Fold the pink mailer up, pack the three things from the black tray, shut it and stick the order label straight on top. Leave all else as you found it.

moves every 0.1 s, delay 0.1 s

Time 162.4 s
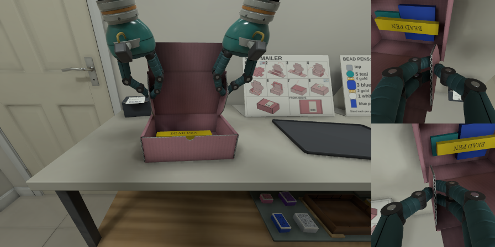C525 R526513337485590541401486496000t500493645i512508646m488507645e598442277 L478515333511591540401513498000t500508645i512492647m488495645e404452279 E500525

R497503496506499500500 L494500500507498499500e487545498
R498502495506499500500 L497500498507500500500e493524497
R496506493505498500500e504509500 L501503496506501501500e497519498
R491508492506496500500e510537503 L503504495507501501500e498527497
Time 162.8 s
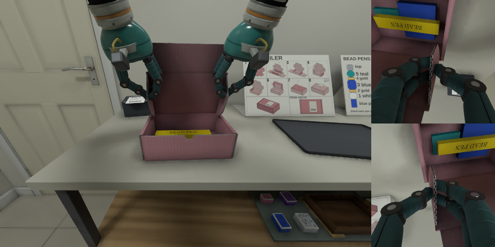C525 R526514335485587548401486494000t500493645i512508646m488507645e600443276 L476516332511587549401514497000t500508645i512493646m488494646e400466278 E500525

R495508493507497500500e517565502 L502506495508501500500e498537496
R501506496508500500500i500483492m500490495e516562498 L502506495508501500500e499537496
R502505496509500500500e510543496 L502504495508501500500e500531495
R499506495509499500500e506535495 L502505494509500501500e500529494
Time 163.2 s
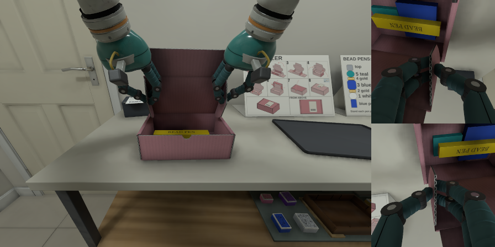C525 R526516333484582555401486493000t500493645i512508646m488507645e606465276 L476518330511582557401514498000t500508645i512493646m488494645e399480276 E500525

R497510492511499501500e505543493 L502509492511500501500e501534491
R498510492512499501500e504542491 L502509493511501500500e500532490
Re502525495 L502505496507501500500e500519494
hold
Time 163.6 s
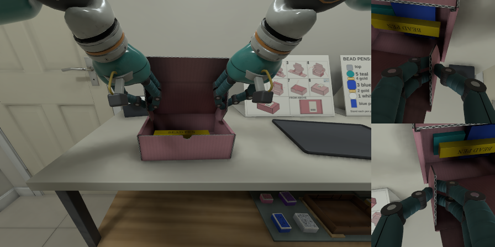C525 R526519331483572567401486491000t500493645i512508646m488507645e608480273 L476521328510573568401514500000t500508645i512493646m488494645e398492273 E500525

Lt500481490i500519490m500510495
hold
Rt500492500i500506499m500506499
Rt500493498i500508500m500507500
Rt500493498i500515505m500515505
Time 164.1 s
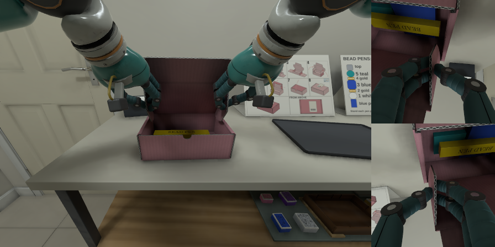C525 R526519331483572567401486490001t500491644i512509645m488508644e608480273 L476521328510572568401514500000t500508645i512493646m488494645e398492273 E500525

Rt500493497i500515504m500515504
Rt500491498i500515503m500515503
Rt500488500i500516502m500516503
Rt500485502i500516502m500516502 Li500517491m500513494
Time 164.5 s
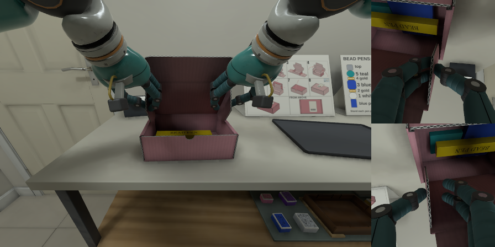C525 R526519331483572567401486490033t500477642i512528650m488527649e608480273 L476521328510572568401514501000t500508645i512494646m488493646e399492273 E500525

Rt500488504i500516501m500516501
Rt500497504i500516500m500516500
Rt500505502i500516499m500516499
R500500500t500508500i500516498m500516498
